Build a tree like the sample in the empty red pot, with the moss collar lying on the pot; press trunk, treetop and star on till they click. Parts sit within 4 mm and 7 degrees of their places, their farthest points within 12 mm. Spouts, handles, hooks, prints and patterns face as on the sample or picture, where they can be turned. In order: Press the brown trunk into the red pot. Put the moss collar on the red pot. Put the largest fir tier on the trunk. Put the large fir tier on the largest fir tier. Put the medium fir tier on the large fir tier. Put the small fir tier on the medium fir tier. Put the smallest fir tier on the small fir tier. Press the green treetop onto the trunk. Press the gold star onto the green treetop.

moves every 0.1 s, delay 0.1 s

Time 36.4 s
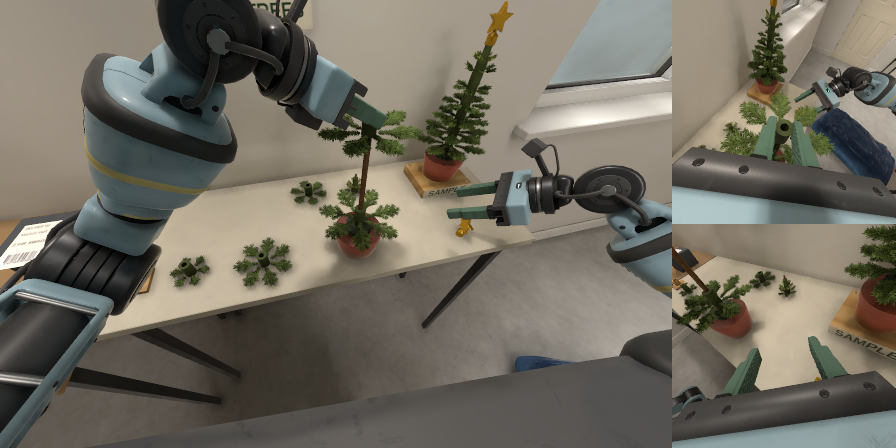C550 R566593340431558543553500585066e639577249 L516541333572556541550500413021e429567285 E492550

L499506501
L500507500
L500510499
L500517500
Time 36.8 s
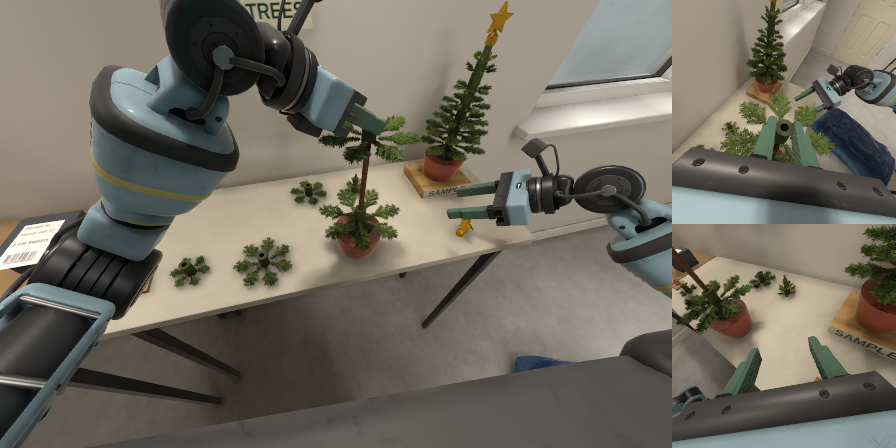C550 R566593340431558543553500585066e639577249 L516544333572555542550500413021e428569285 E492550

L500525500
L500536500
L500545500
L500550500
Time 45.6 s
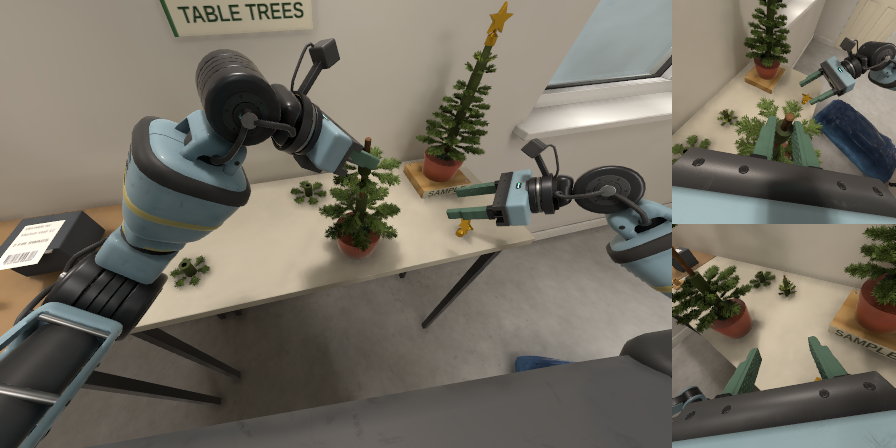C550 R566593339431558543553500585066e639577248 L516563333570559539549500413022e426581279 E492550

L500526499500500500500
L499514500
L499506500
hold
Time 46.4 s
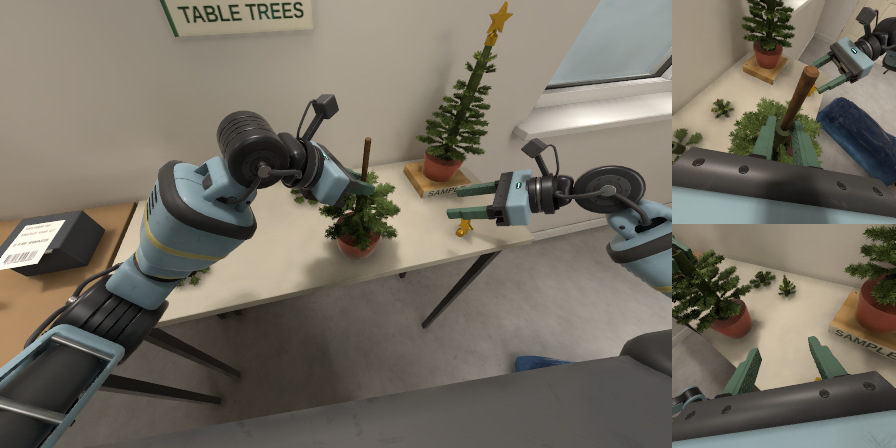C550 R566593339431558543553500585066e639577249 L516573333570560539549500413037e425586276 E492550

hold
hold
hold
hold
L490493496500499500504
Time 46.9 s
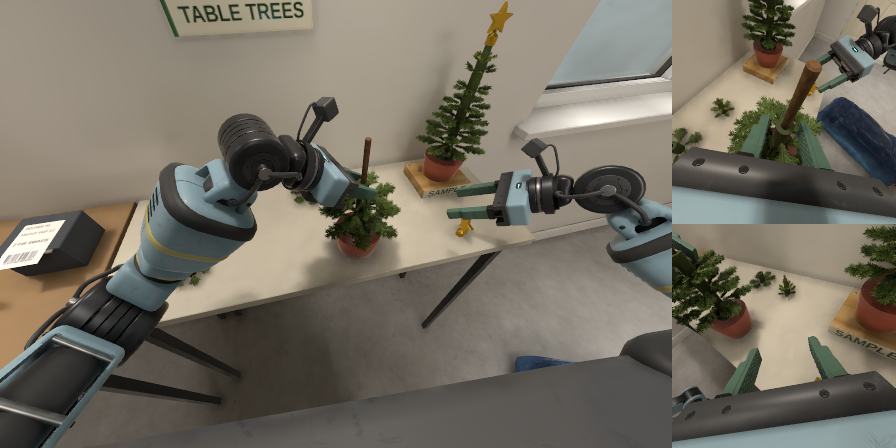C550 R566593340431558543553500585066e639577249 L516573333570559540549500413040e425586276 E492550

L479487493500499499500
L465484499500497497500
L456486510500496496500
L454493522500495496500
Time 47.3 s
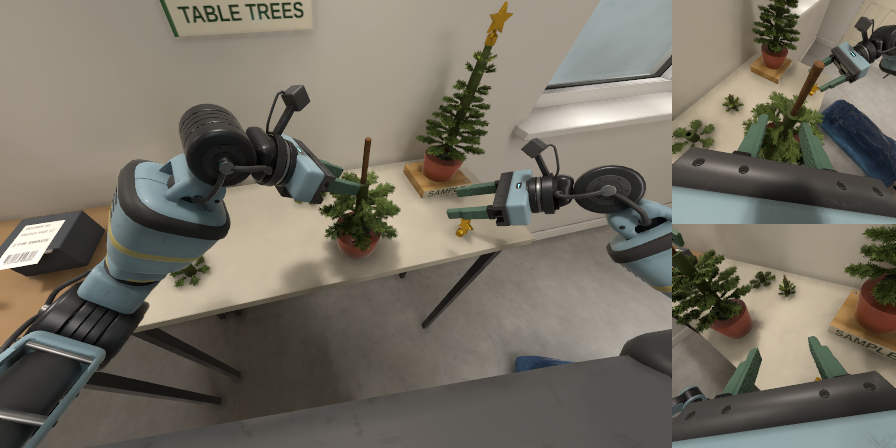C550 R566593340431558543553500585066e639577249 L502567333571556543552499415044e415585273 E492550

L457502532500495497500
L463514538500494497500
L470523540500493498500
L478532540501493499500
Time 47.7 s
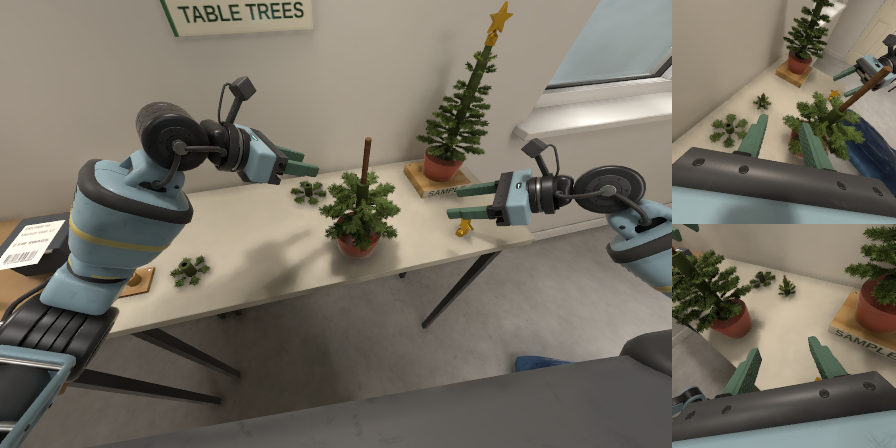C550 R566593340431558543553500585066e639577249 L486572348569553548559496420044e409586270 E492550

L485536540501492500500
L491541538501491501500
L496543536501491501500e518512500
L501545532501490502500e522512500
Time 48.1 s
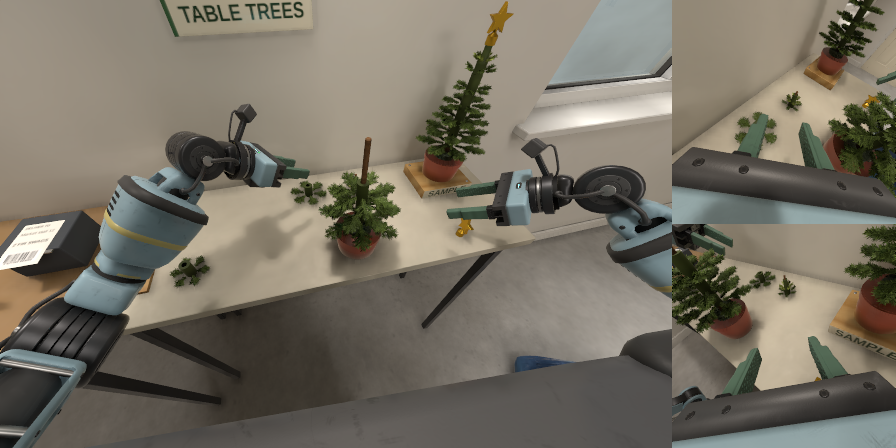C550 R566593339431558543553500585066e639577249 L481588365563553557569497427044e414590270 E492550

L503543528501490502500
L503533521501492502500
L502522514501494502500
L502510507
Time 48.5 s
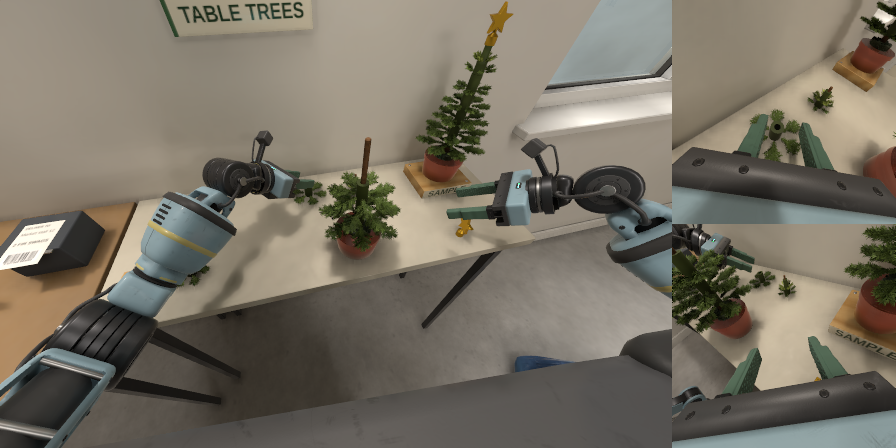C550 R566593340431558543553500585066e639577249 L482604375554554565577500436044e421593270 E492550

L501504502500498501500
hold
L501500500500500500500
hold
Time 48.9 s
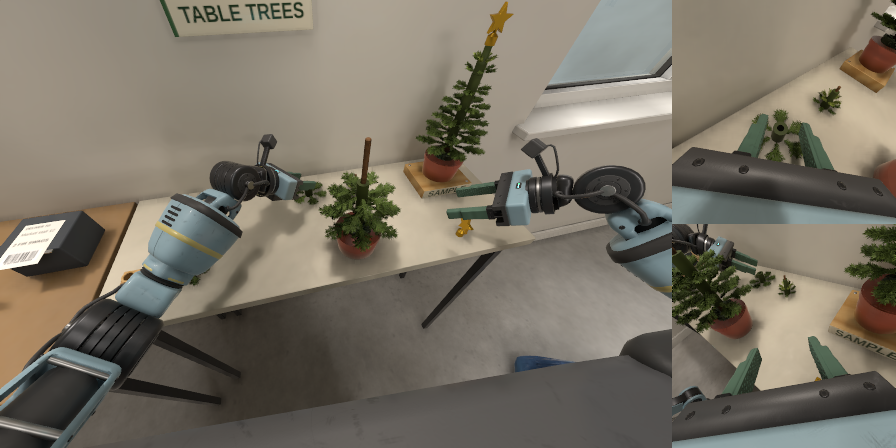C550 R566593340431558543553500585066e639577249 L482604375553554565578500437044e422593270 E492550

hold
L502507503500500500496
L503515506
L503518506
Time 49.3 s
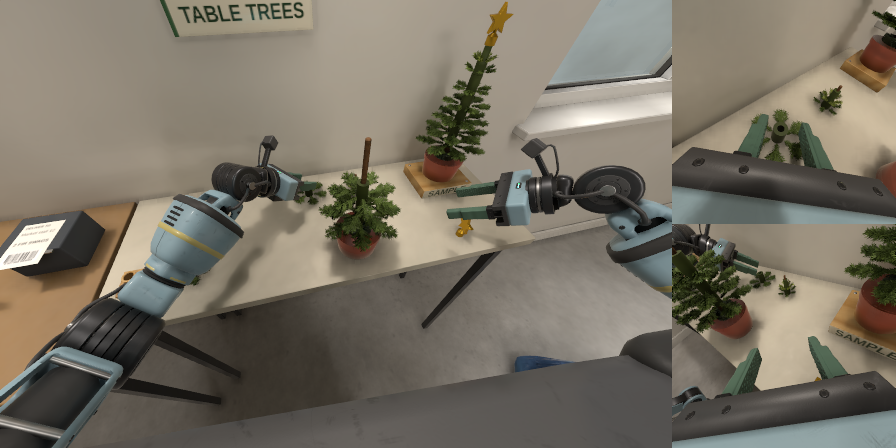C550 R566593340431558543553500585066e639577249 L483607377553554565578500437040e424593271 E492550

L503516505
L502510502
hold
hold
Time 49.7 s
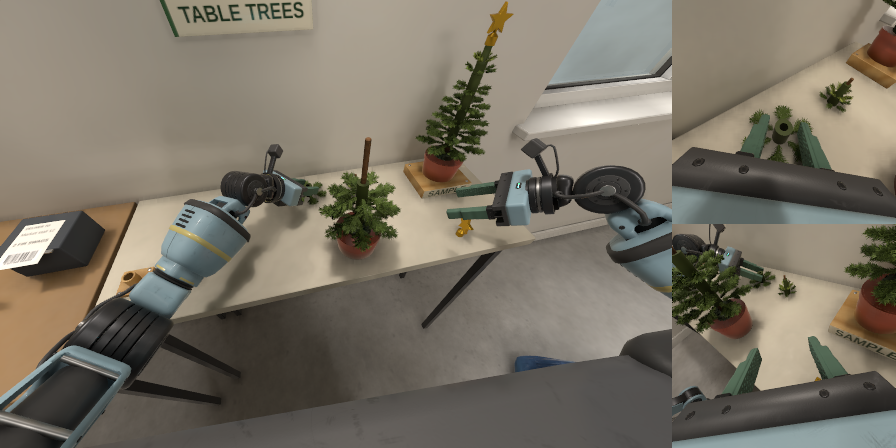C550 R566593340431558543553500585066e639577249 L484612378553554565578500437040e425593271 E492550

L500500500
hold
L500500500500500500477
hold
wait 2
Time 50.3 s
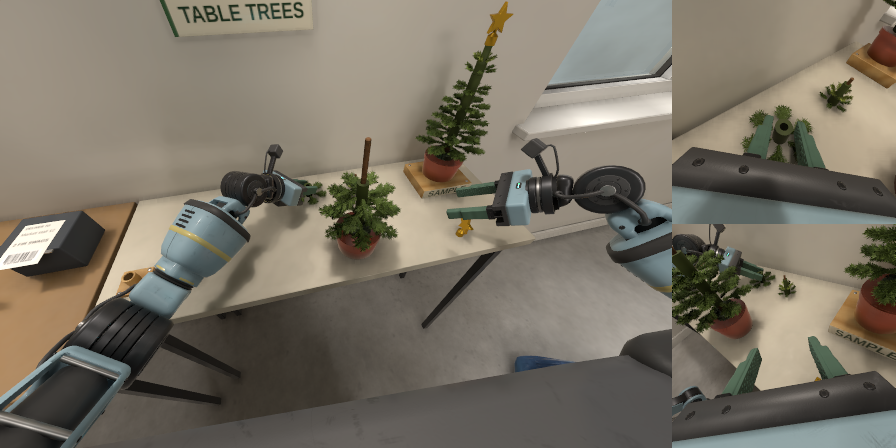C550 R566593340431558543553500585066e639577249 L484612378553554565578500437021e425593271 E492550

hold
hold
L500494500500501500500
L501482499
L503467496500502500500
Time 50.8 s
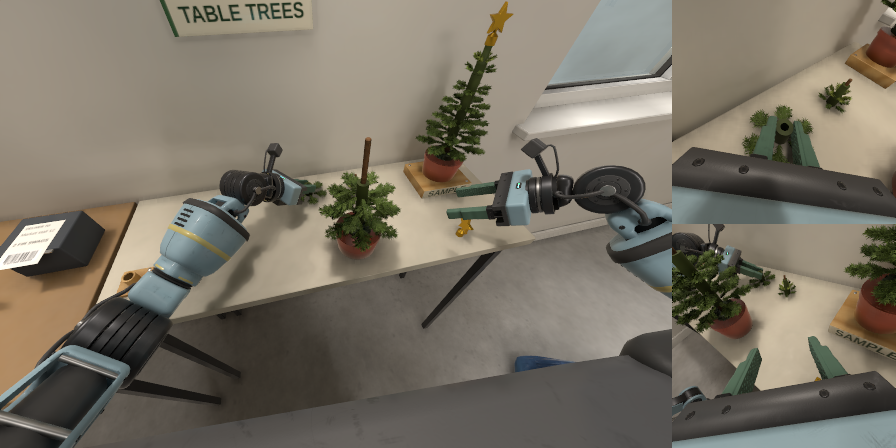C550 R566593340431558543553500585066e639577248 L484607377554554565577500436021e425592271 E492550

L506455490500503500500
L508449485500504500500
L510449482500505500500
L512449481500506500500
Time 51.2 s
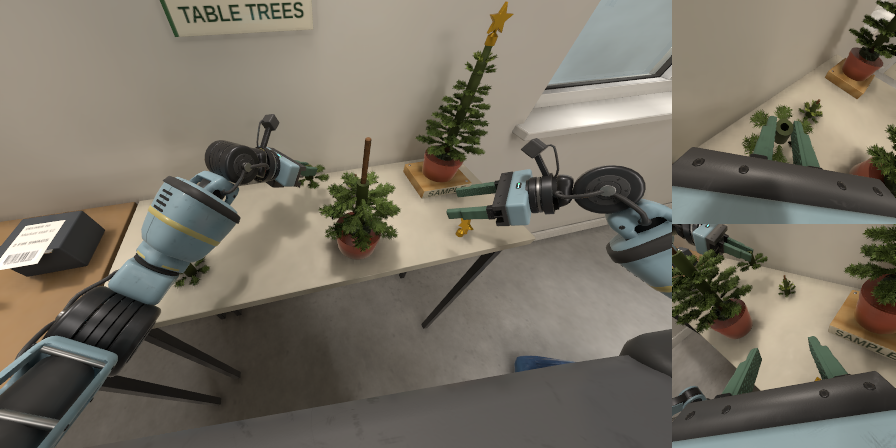C550 R566593340431558543553500585066e639577249 L487588372557554562573500432021e421587274 E492550

L513450480500507500500
L514450478500508499500
L514451478500508499500e503482511
L515452477499508500500
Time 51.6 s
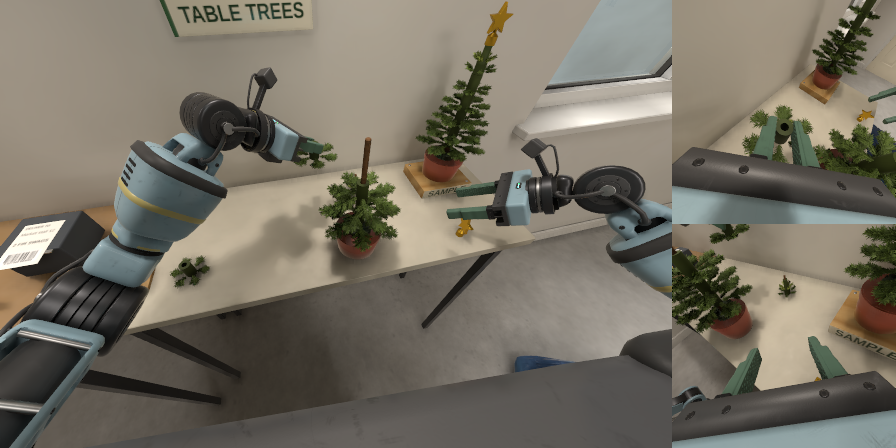C550 R566593340431558543553500585066e639577249 L493566362564554555566500425021e420579278 E492550

L516452476499509500500
L516453476500510500500
L515456476500510500500
L514463479500508500500
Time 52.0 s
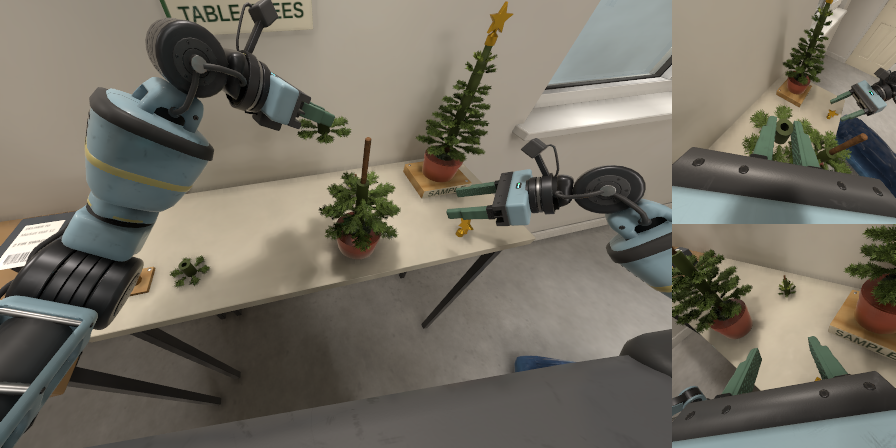C550 R566593340431558543553500585066e639577249 L500546351571554546554500416021e422569284 E492550

L512475483500506500500
L508487489500504500500
hold
L501499499
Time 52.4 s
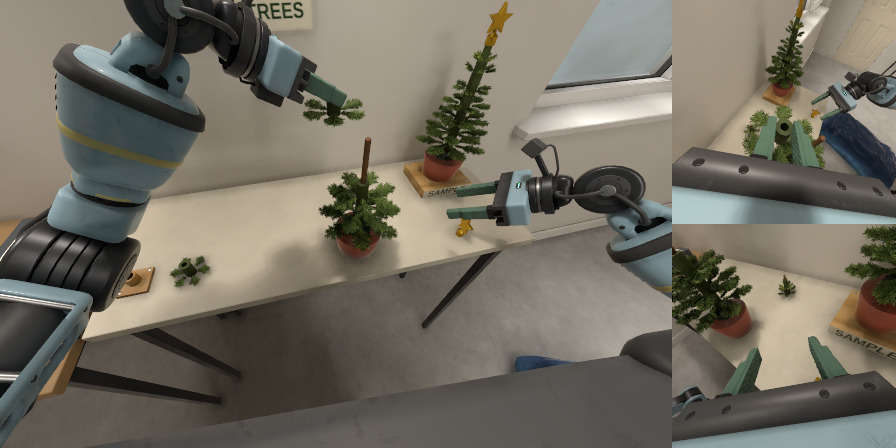C550 R566593340431558543553500585066e639577249 L503538346573554541549500413021e424564285 E492550

hold
hold
L507501493
L514502485
L521503478
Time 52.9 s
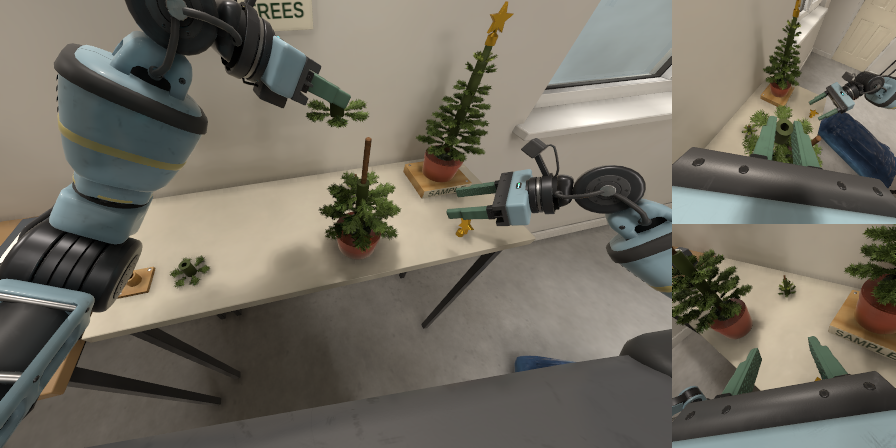C550 R566593339431558543553500585066e639577248 L506539343573554541549500413021e425565285 E492550

L524502474e512508500
L523502476
L518502482
L509503490
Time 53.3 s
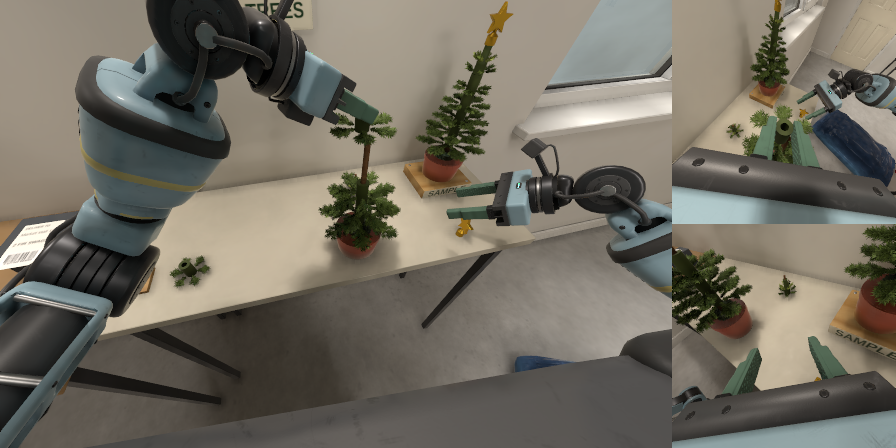C550 R566593340431558543553500585066e638577249 L515540333573554542549500413021e429568285 E492550

L503504496
L500504499
L500505500
L500507501
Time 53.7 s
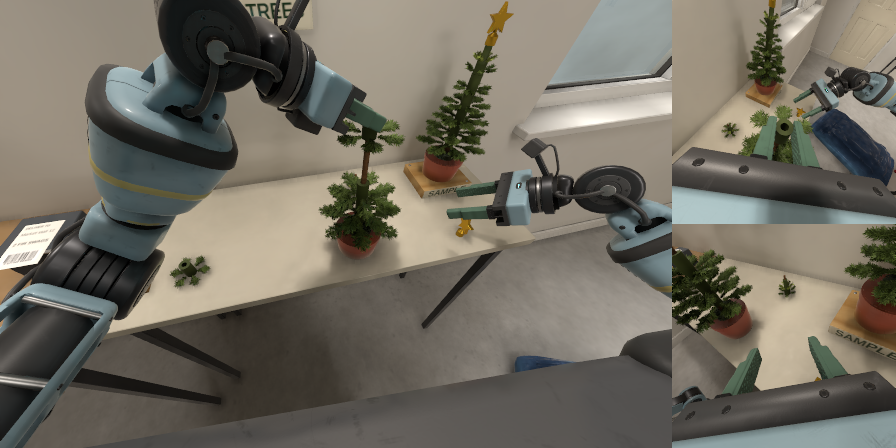C550 R566593340431558543553500585066e639577249 L516542332573554541549500413021e429569285 E492550

L500509500
L500514500
L500519500
L500528500
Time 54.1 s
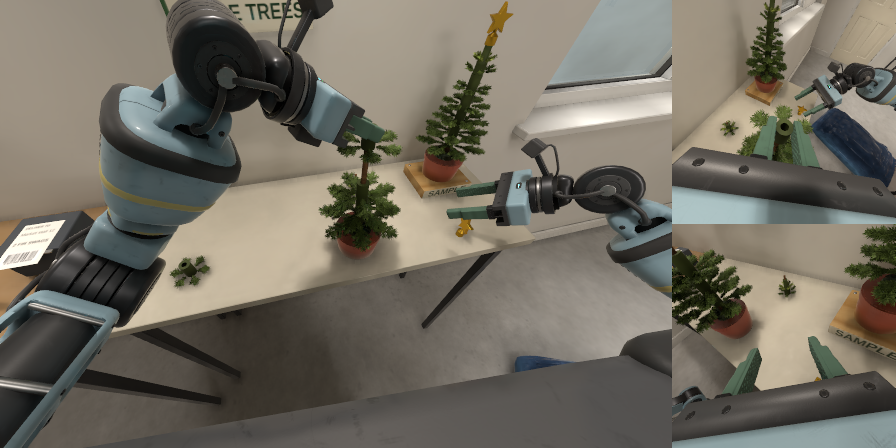C550 R566593340431558543553500585066e639577249 L516548333573554542549500413021e428573283 E492550

L500534499
L500533499
L500527500
L500518500
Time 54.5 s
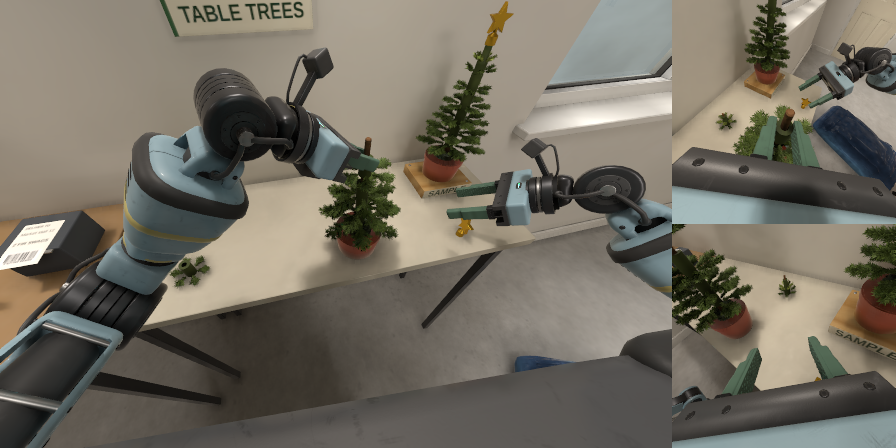C550 R566593340431558543553500585066e639577249 L516561333573554542549500413021e426582278 E492550

L500510500
L500504500
hold
hold
L500503500499500500519
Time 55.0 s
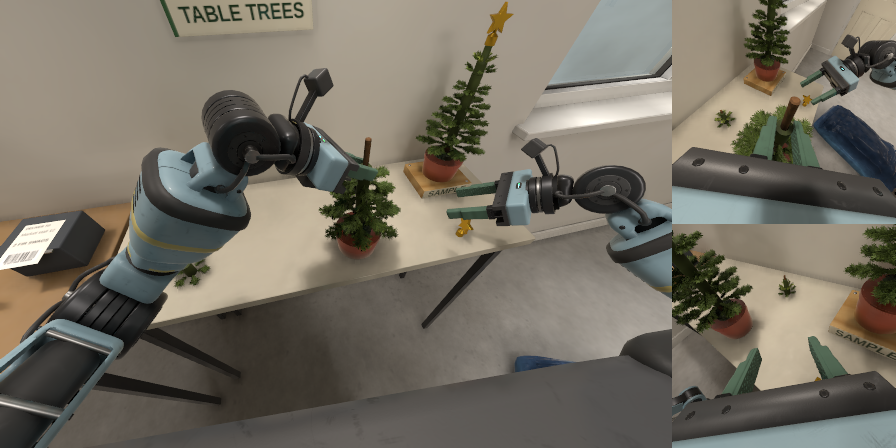C550 R566593340431558543553500585066e639577249 L516563333573554542549500413021e425583278 E492550

hold
hold
hold
hold
hold
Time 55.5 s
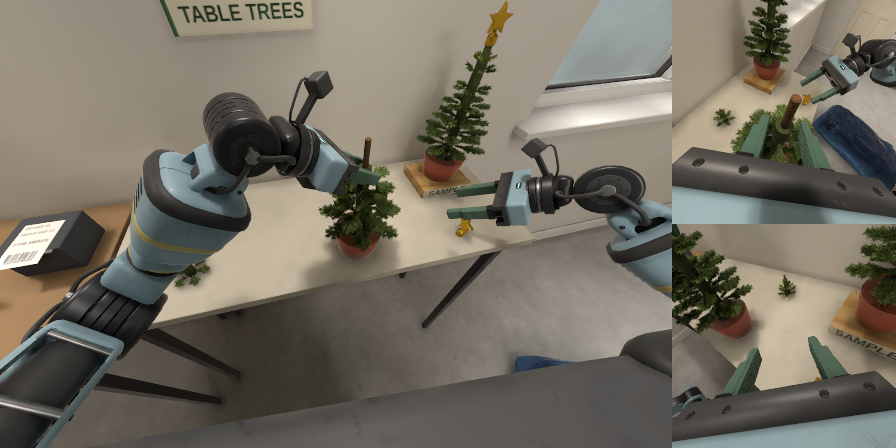C550 R566593340431558543553500585066e639577249 L516564333573554541549500413040e425584277 E492550

L491494495500500500504
L480488490
L467487485499500499500
L457491483497499499500e470504487
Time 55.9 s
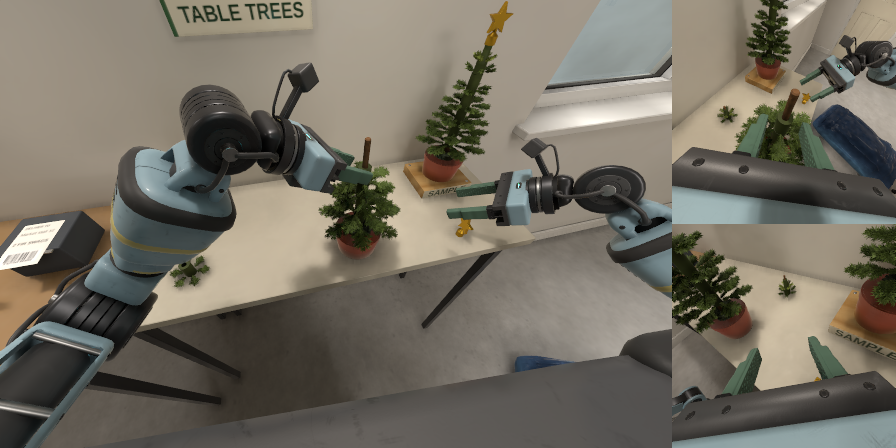C550 R566593340431558543553500585066e638577249 L508560329573554541550499413044e419583276 E492550

L452498483497499500500e467507482
L450504484497499500500
L450509486498499500500
L450512487498499500500
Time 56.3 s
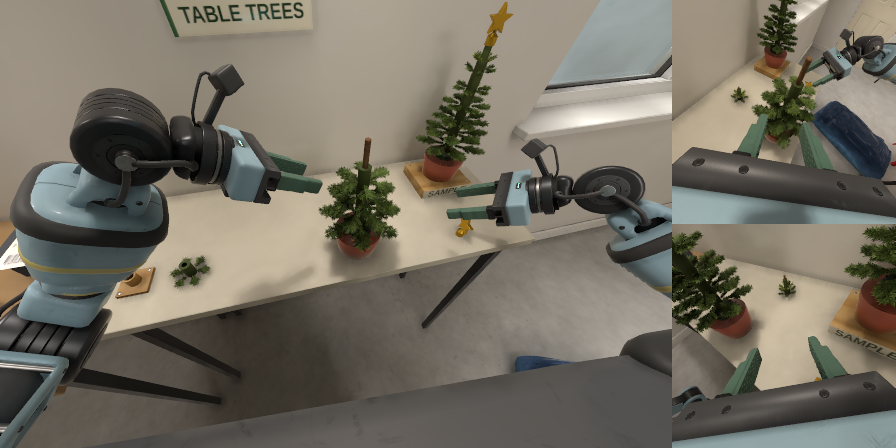C550 R566594340431558543553500585066e639577249 L487561322573555541551496414044e403587266 E492550

L450516488498498500500
L451519490
L452521491499498501500
L453523492499497501500e474508460
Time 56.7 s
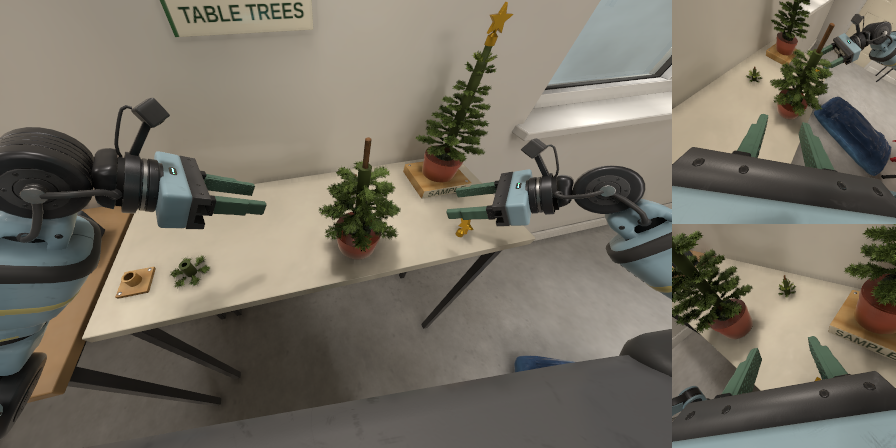C550 R566594340431558543553500585066e639577249 L465569317572556542554494416044e389590250 E492550

L454525493499497501500e478507459
L455527493500497502500e480505458
L455529494500497502500
L456531495500497502500
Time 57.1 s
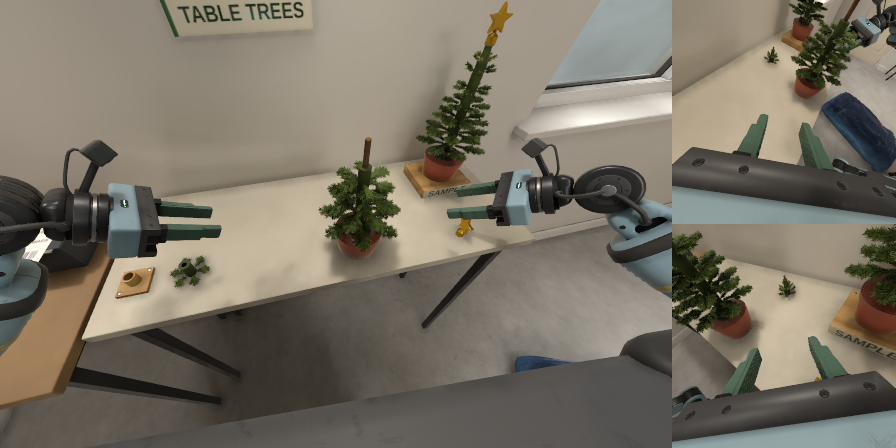C550 R566593339431558543553500585066e639577249 L445580314569557545558495418044e380592232 E492550

L458533497501496502500
L460535497501496502500
L463536498501496503500
L468535500501496503500
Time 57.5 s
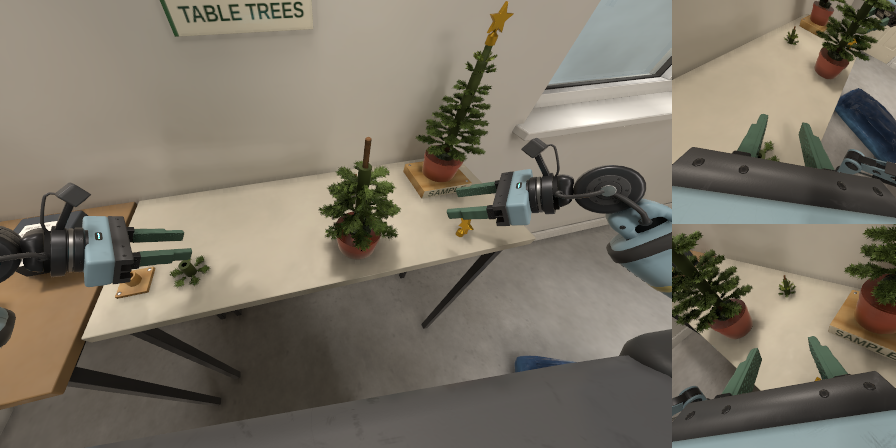C550 R566593340431558543553500585066e639577249 L428595313564558550562498422044e376593216 E492550

L478529501501496502500e504507484
L487520501
L495510501500499501500
hold
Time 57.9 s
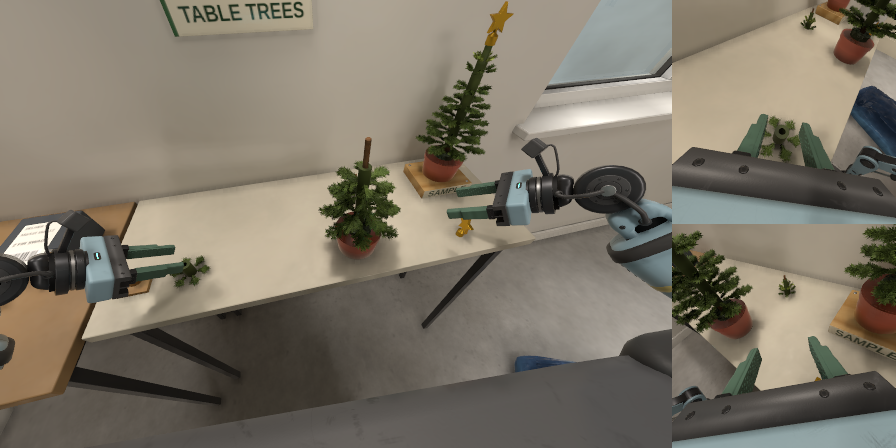C550 R566593340431558543553500585066e639577249 L421604313561559552565500424044e377595211 E492550

hold
L500500500
L500502500500500500496
L502508500
L505514500
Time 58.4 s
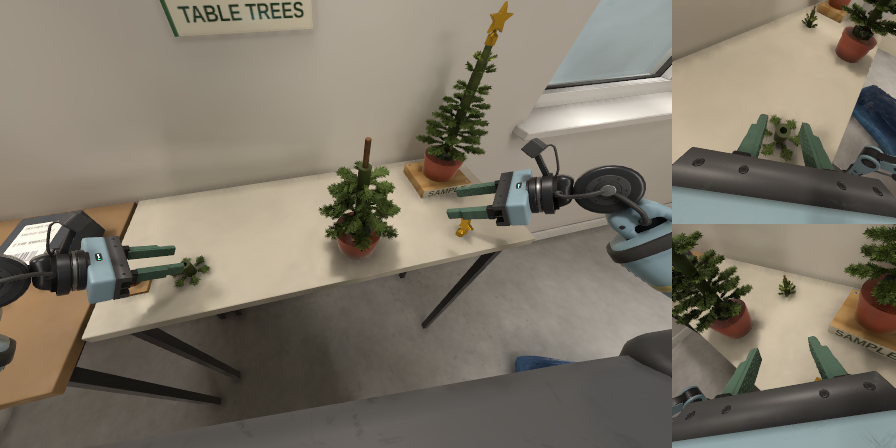C550 R566593340431558543553500585066e639577249 L421605313561559553565500424044e377596211 E492550

L505517502
L504516503
L503510502
L501504500
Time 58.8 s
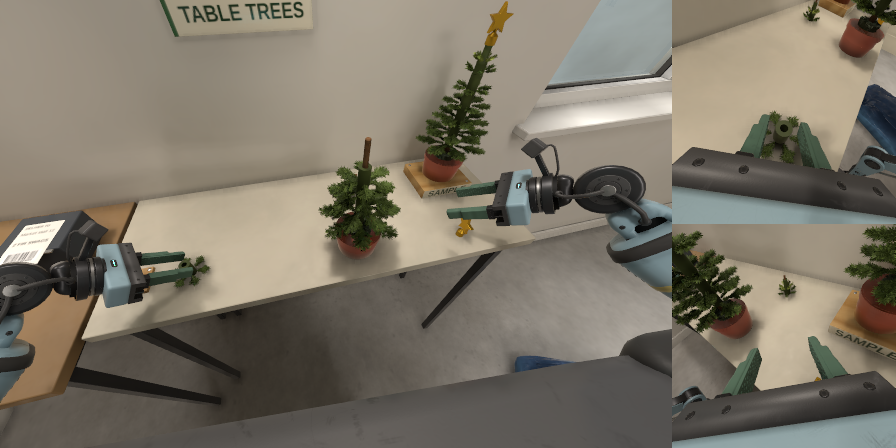C550 R566593339431558543553500585066e639577249 L423612314561559552565500424040e379598211 E492550

hold
hold
hold
hold
R500500500500500500474 L500500500500500500477
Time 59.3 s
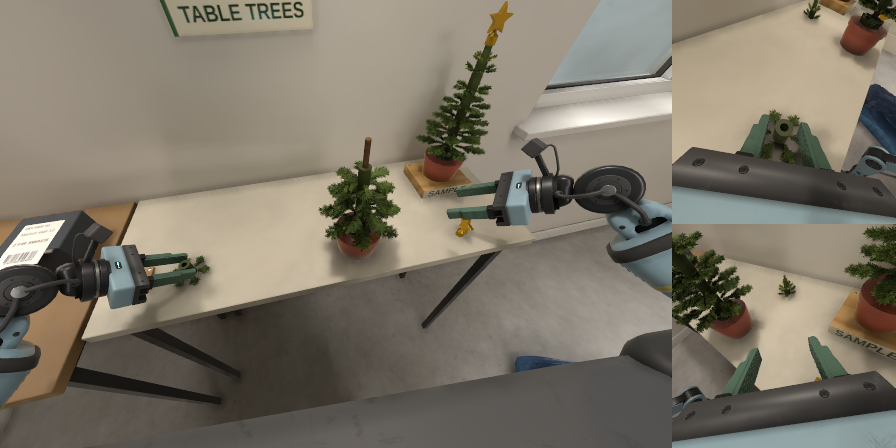C550 R566593340431558543553500585066e639577249 L423612314561559552565500424040e379598210 E492550

hold
hold
hold
hold
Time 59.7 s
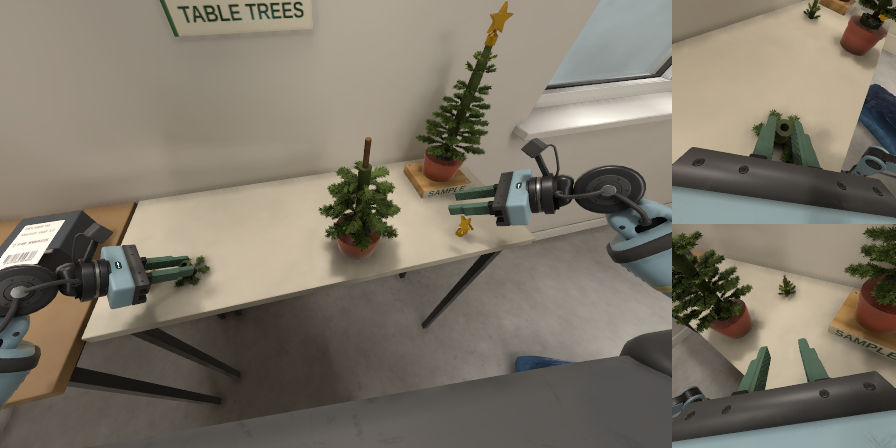C550 R566593340431558543553500585040e639577249 L423612314561559552565500424022e379598210 E492550

hold
R496497503500501499500 L502494501
R488492509499501497500 L506485501
R478486517498501494500e480510534 L515475503500501500500
R470481523497500493500e470511547 L526469505
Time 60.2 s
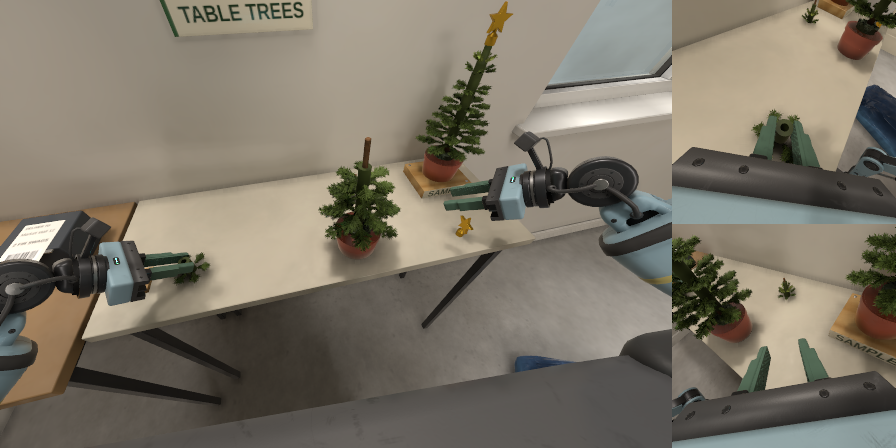C550 R561590343434561543554499584040e634579256 L426606315561559552565500424022e379597213 E492550

R464479527497499493500e465505553 L535466506500502500500
R462479528498499493500e462497553 L538465506
R461481529498498493500 L539465506500502500500
R460485530498496495500 L539466506500502500500
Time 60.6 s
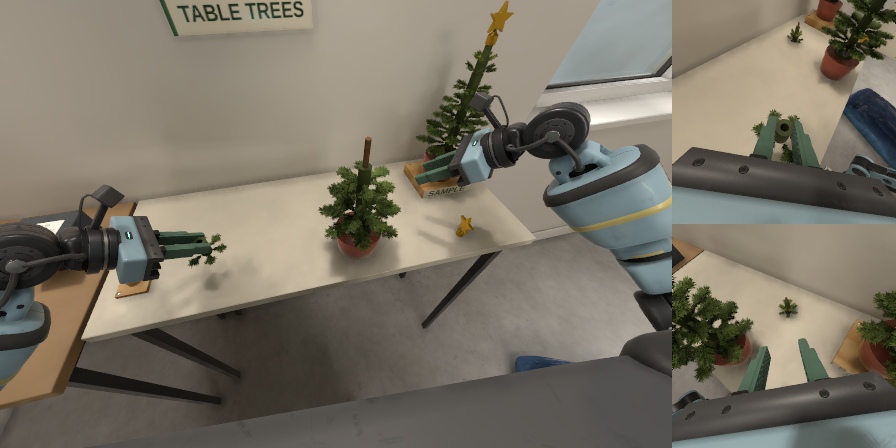C550 R545582355440570539552497586040e618578279 L442591317562560551563500422022e381596227 E492550

R459492531498494496500 L539466507500502499500
R459500532498493497500 L539466507500503499500
R462511532499492498500 L539466506500503500500
R466523530499491499500 L539465506501503500500
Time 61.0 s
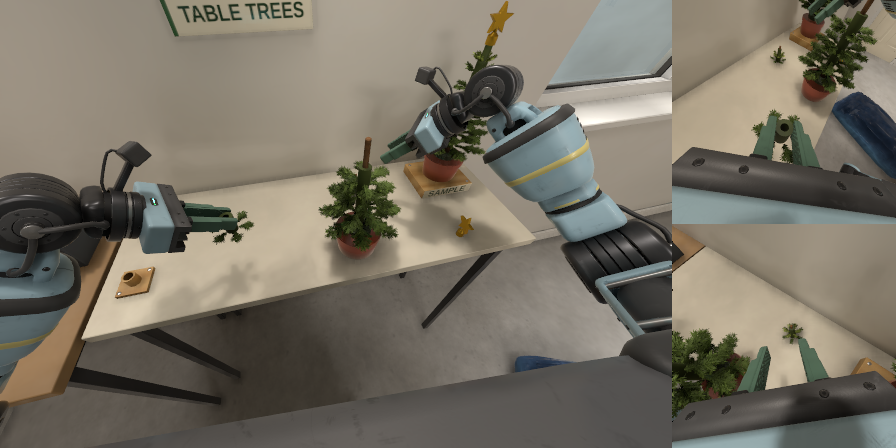C550 R527582369440574530542498591040e598574294 L459576320564560548560500420022e388593246 E492550

R472533526499490499500 L539465506501503500500
R479540521499489500500 L539465507500503500500e528484542
R487538515499490501500 L538465507500503499500e530482540
R492529509499492502500 L539465506500503499500
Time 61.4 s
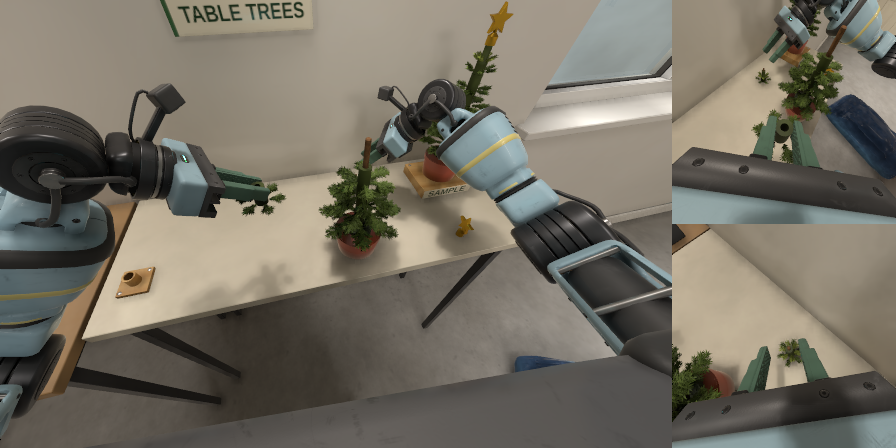C550 R517597378436575518527500596040e583572300 L476561323566560545556500417022e399586264 E492550

R496518504500495501500 L538465506500503500500
R499507502 L538464506500504500500
L538466506500504500500
L537469506500503500500
